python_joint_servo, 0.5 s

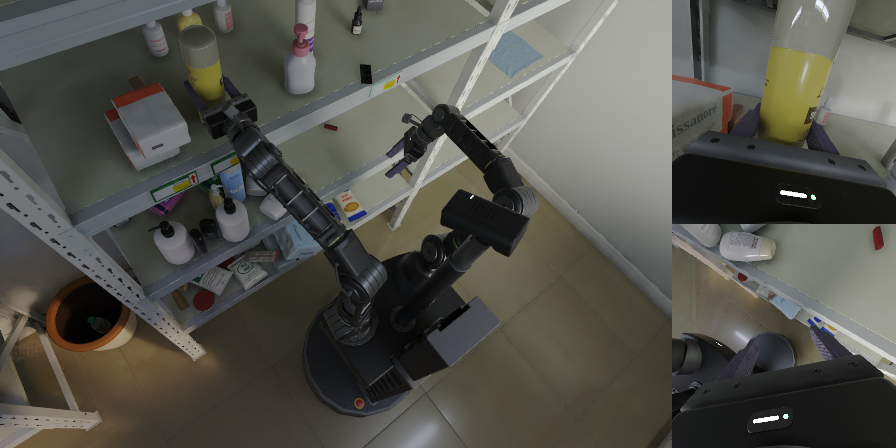R joints 16 -17 6 111 9 74 122, 397 -240 1190, 21 41 -89, 71 -69 -15, 88. L joints 81 -23 67 72 37 26 148, 626 259 1610, 100 -1 0, -1 -100 0, 65. Torso joints 594. Camera -88 498 2312, 32 -35 -88, -59 -80 10
right.servo_j([0.285, -0.288, 0.102, 1.938, 0.156, 1.299, 2.121])
right.gripper.move(0.088)
left.servo_j([1.417, -0.409, 1.165, 1.257, 0.653, 0.460, 2.577])
left.gripper.move(0.065)
torso.move(0.594)

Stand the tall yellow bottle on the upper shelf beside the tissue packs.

right.servo_j([0.285, -0.288, 0.102, 1.937, 0.156, 1.300, 2.121])
left.servo_j([1.402, -0.409, 1.155, 1.270, 0.655, 0.455, 2.572])
left.gripper.move(0.088)
